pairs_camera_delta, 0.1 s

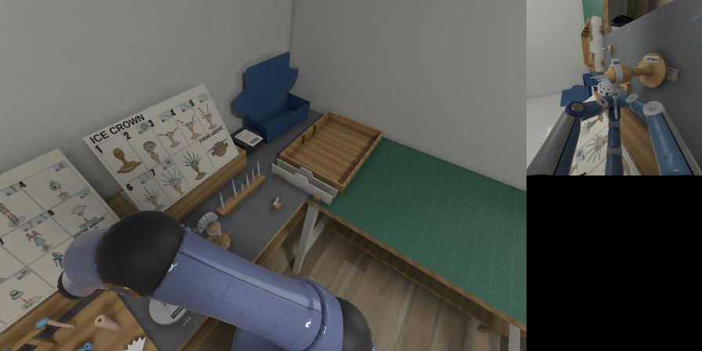R -216 163 655, 61 -20 76, -60 51 61, 4, tips 0 -9 147, 10 7 147, -7 4 147. Base. Camera 726, 0 -69 -73

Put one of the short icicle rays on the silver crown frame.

position x=+0 y=+0 z=+0 rotation rx=-0.3 ry=-0.3 rz=+0.0 grip=-4 thumb thumb_x=+0 thumb_y=+3 thumb_z=-1 index index_x=-5 index_y=-4 index_z=-2 middle middle_x=+3 middle_y=-1 middle_z=-2
